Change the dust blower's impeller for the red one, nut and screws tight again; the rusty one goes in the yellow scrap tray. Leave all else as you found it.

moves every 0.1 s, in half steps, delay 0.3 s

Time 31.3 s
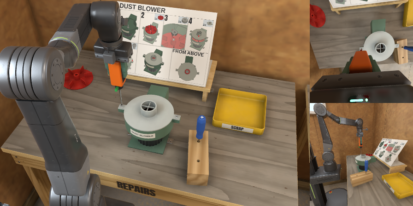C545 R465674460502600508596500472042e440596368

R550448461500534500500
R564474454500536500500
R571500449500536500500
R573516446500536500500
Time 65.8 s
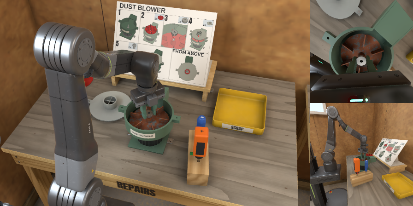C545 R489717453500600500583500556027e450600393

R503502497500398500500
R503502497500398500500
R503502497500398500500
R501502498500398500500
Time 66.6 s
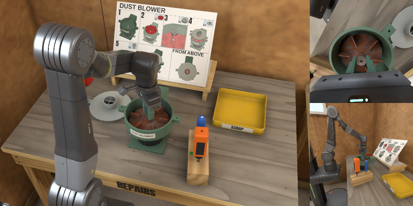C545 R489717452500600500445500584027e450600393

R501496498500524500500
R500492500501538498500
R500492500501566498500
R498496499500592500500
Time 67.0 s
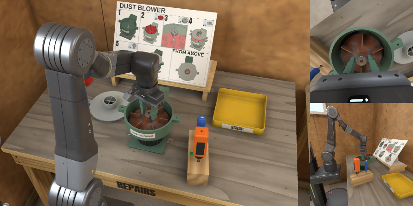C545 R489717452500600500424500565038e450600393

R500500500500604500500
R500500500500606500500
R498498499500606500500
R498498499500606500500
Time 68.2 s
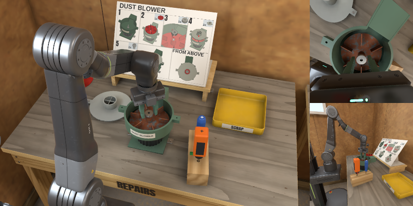C545 R489716452500600500597500524038e449600392

R498498499500606500500
R498498499500606500500
R500500500500606500500
R498500499500606500500
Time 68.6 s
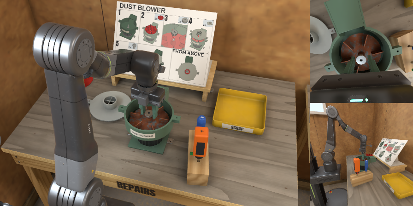C545 R489716452500600500584500446038e449600392

R498500499501606498500
R500500497501606498500
R501498498502606501500
R500498500502606501500
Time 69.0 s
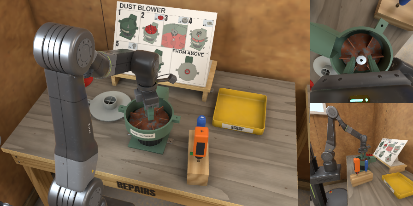C545 R489716453500600500518500402038e450600393

R498498499500606500500
R498500499500606500500
R498500499500606500500
R498500499500598500500
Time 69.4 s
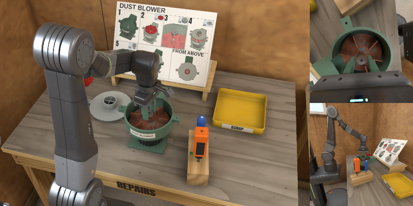C545 R489716453500600500441500419038e450600392

R500498500500560500500
R500498500500522500500
hold
R500500497500498500462
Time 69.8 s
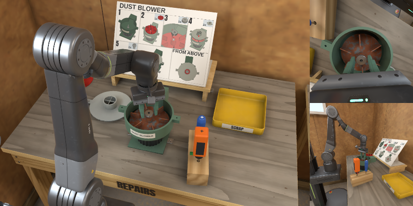C545 R489716452500600500402500480038e450600392

hold
hold
hold
hold
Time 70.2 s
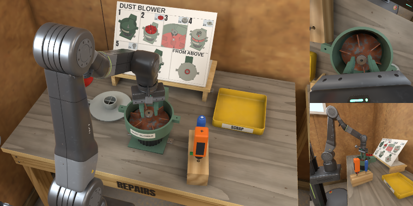C545 R489716452500600500401500484038e450600392

hold
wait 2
R500498500501458498500
R500498500501414498500
R500500500500398500500
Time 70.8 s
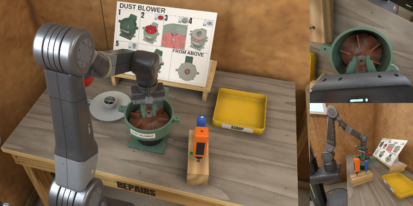C545 R489716452500600500401499484027e450600392

R498500499500398500500
R498500499501398498500
R498500499500398500500
R498500499500398500500
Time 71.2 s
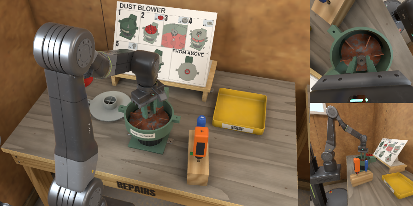C545 R489716452500600500429500430027e450600392

R498500499500398500500
R498500499500396500500
R497500497500396500500
R497500497500398500500
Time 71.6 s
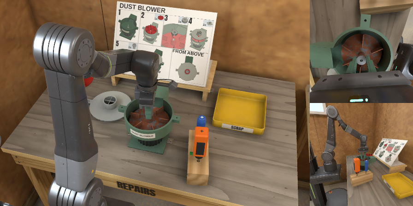C545 R489716453500600500499500400027e450600392

R498500496500398500500
R498500496500398500500
R498500496500398500500
R498500496500398500500
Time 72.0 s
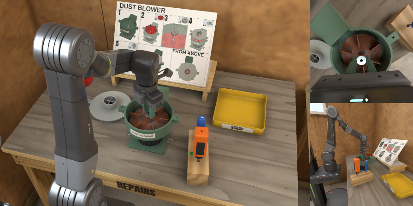C545 R489716453500600500570500429027e449600392

R498500496500398500500
R498500496500398500500
R501500496500396500500
R501500496500396500500
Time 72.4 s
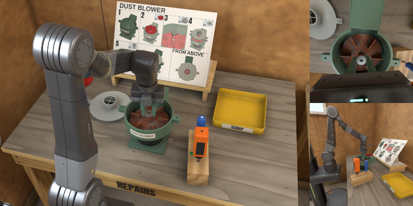C545 R489716453500600500600500499027e449600392

R501500496498398499500
R501500496498398499500
R501500496500398500500
R503500497500398500500
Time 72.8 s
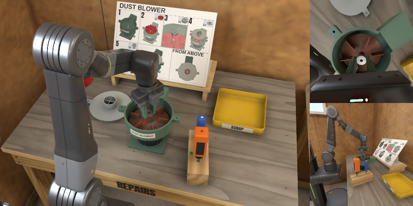C545 R489716453500600500571500571027e449600392

R503500497498398499500
R503500497500398500500
R501500498500398500500
R501500498501398498500
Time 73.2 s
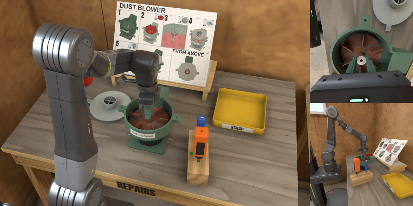C545 R489716453500600500501500600027e449600392

R501500498500406500511
R501502498500448500500
R501502498501500498500
R501502498501554498500
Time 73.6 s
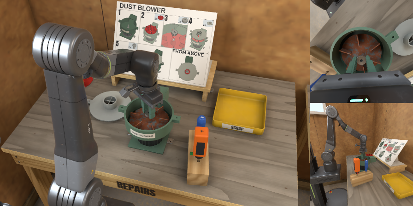C545 R489716452500600500431500572027e449600392

R500500500500592500500
R500498500500606500500
R500498500500608500500
R498498499500610500500
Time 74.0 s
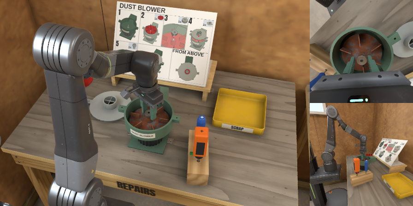C545 R489716452500600500441500581038e449600392

R498500499500610500500
R498500499500608500500
R500500500500608500500
R500498500500610500500
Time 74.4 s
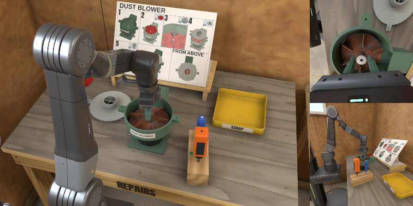C545 R489716452500600500520500598038e449600392

R498498499500610500500
R500498497500608500500
R500500497500608500500
R498500499500608500500
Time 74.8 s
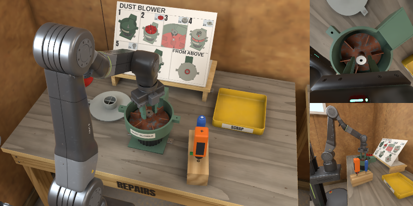C545 R489716453500600500586500551038e450600392

R498500499500608500500
R500498500500610500500
R500498500500610500500
R498500499500608500500
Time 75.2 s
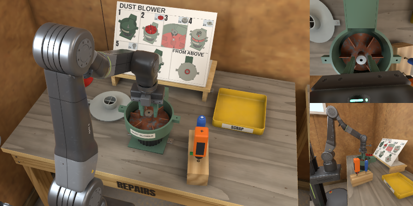C545 R489716452500600500596500471038e449600392

R498500499500608500500
R498500499500610500500
R500500500500610500500
R500498500501608498500
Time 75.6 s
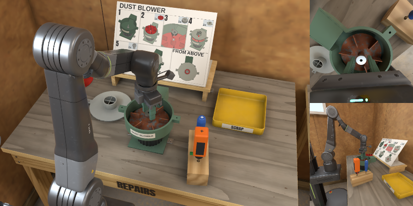C545 R489716452500600500543500409038e449600392

R500498497501608498500
R500500497500608500500
R498500499502608501500
R500498500500610500500
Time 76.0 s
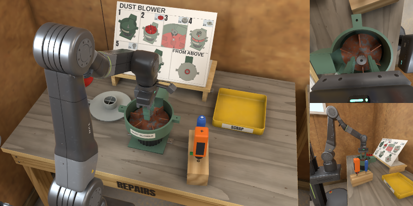C545 R489716453500600500461500408038e449600393

R498498499500602500500
R498500499501562498500
R498500499501522498500
hold
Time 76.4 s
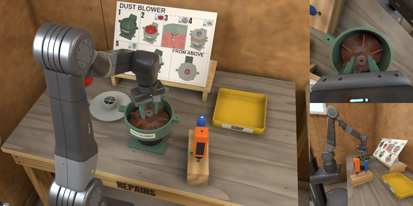C545 R489716453500600500406500466038e450600392

R500498500500498500462
hold
R498500499500500500500
hold
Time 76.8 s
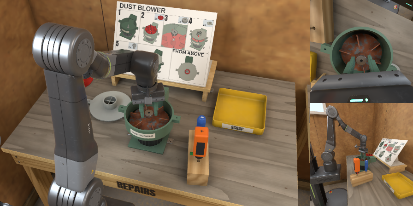C545 R489716452500600500401500484038e449600392

hold
hold
hold
hold
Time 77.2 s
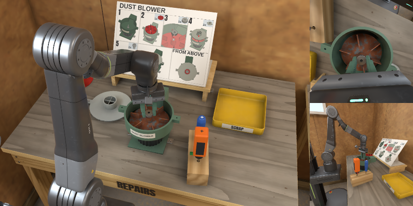C545 R489716453500600500401500484027e449600392

R500496497500484500500
R500494497500464500500
R498492499500434500500
R498492499500408500500
R498492499500398500500
R498492499500394500500
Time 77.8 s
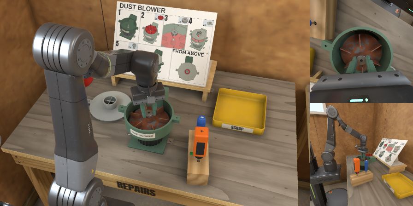C545 R489716453500600500404500471027e449600392

R498492499500394500500
R498492499500394500500
R500494497500394500500
R500494497500394500500
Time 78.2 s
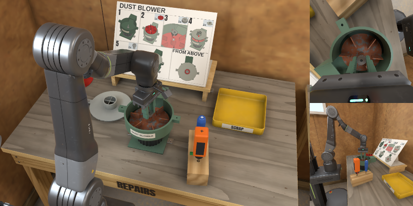C545 R489716453500600500450500414027e449600392

R500494497500394500500
R500494497500394500500
R500494497500394500500
R500494497500394500500
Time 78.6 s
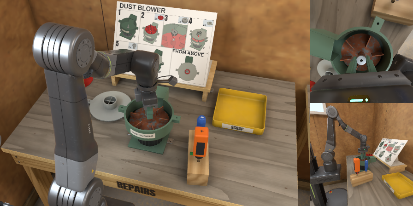C545 R489716453500600500528500404027e449600392

R500494497500394500500
R500494497500396500500
R500494497500396500500
R500494497500394500500
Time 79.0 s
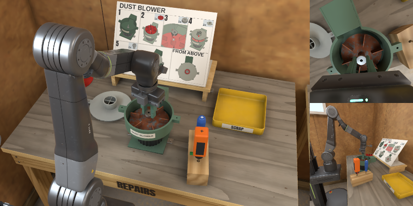C545 R489716453500600500589500454027e449600392

R500494497500394500500
R500494497500394500500
R500494497500394500500
R500494497500394500500
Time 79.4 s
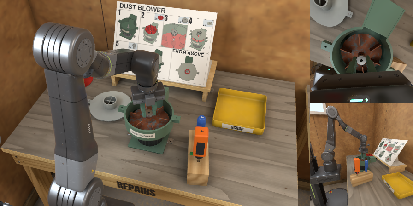C545 R489716453500600500595500532027e450600392

R500494497500394500500
R500498497500394500500
R500500497500394500500
R500500497500394500500
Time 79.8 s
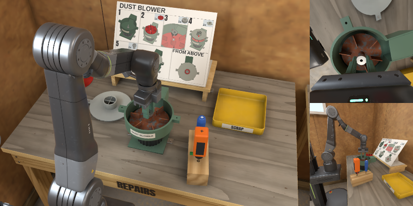C545 R489715453500600500542500591027e449600392

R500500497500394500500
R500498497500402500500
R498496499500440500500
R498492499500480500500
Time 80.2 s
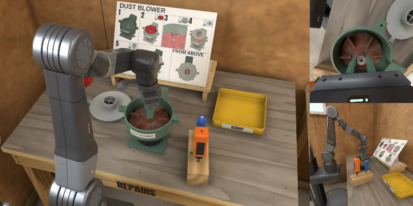C545 R489715453500600500463500593027e449600392

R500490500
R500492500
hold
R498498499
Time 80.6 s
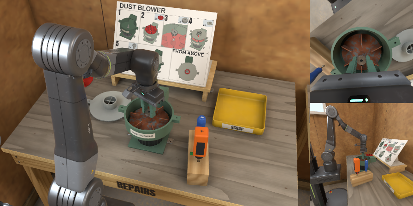C545 R489715452500600499424500565027e449599392

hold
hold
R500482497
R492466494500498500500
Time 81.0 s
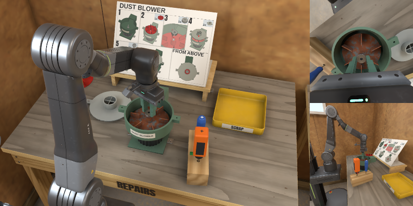C545 R489714453500600500425500566028e449599391

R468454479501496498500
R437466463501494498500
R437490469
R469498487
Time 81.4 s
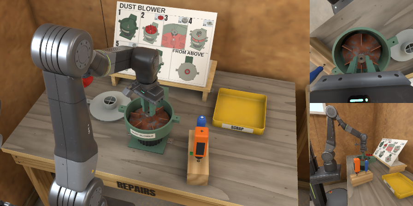C545 R489711452500600499424500565011e448599389

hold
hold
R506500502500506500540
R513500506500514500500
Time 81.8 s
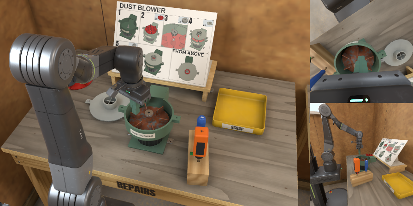C545 R478707447501600500422501563000e443597378

R524500512500522500500
R533498517500528500500
R536498519502532501500
R534500518502530501500
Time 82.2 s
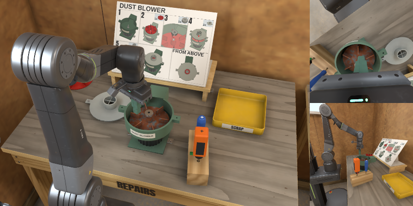C545 R480707448501600500426501567006e444597380

R525500513500522500500
R515500510500522500500
R505498504500552500500
R501498498500586500500
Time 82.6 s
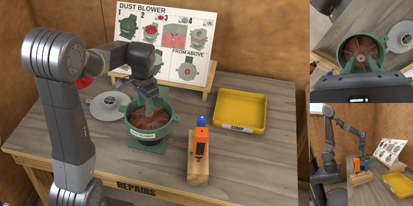C545 R487707452500600500443500582040e447598385

R501498498500602500500
R500500500500604500500
R498500499500604500500
R498500499500606500500
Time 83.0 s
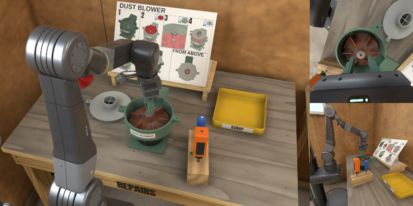C545 R489707453500600500479500598040e448598387

R498498499500606500500
R498498499500604500500
R498500499500604500500
R500500500500598500500
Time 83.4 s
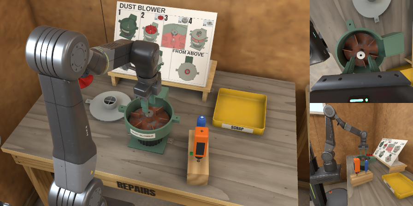C545 R489707453500600500556500583040e448598387

R500500500500560500500
R498498499500520500500
hold
hold
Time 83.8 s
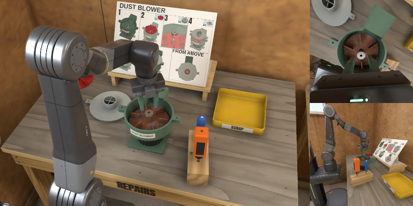C545 R489707453500600500598500519040e448598387

hold
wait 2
R500518497
R500536497
R498542499
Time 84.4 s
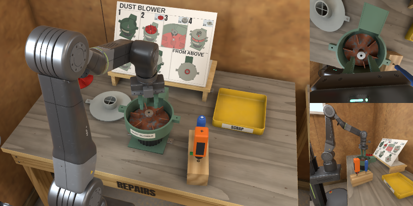C545 R489707453500600500599500510040e447598387

R498538499
R500522497
R500506497
hold
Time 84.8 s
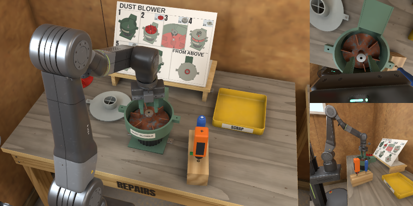C545 R489713453500600500599500510040e449599391

R498498499500500500460
hold
R500500500
hold
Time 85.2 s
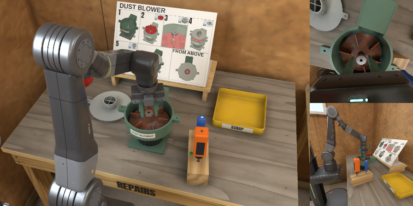C545 R489716453500600500599500510040e449600392

hold
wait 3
R500496500500484500500
R500494500500464500500
R500494500500434500500
